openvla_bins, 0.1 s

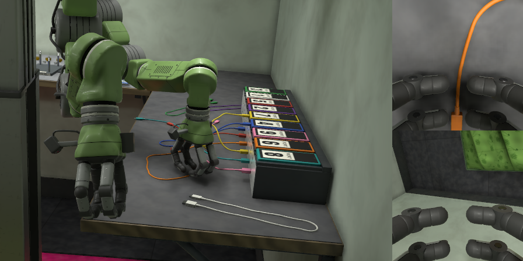R -145 140 800, 5 100 -8, 7 8 99, 15, tips 18 -16 130, 18 16 130, -18 15 130, -18 -16 130. L -9 110 1313, -8 95 32, -69 -28 67, 15, tips 18 15 131, 18 -16 131, -18 -16 131, -18 15 131. Base. Camera 523, 8 -95 -31

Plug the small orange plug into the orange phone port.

128 128 128 128 128 128 31 128 128 128 128 128 128 128 128 128 128 128 128 128 130 129 128 128 128 31 128 128 128 128 128 128 128 128 128 128 128 128 128 128 128
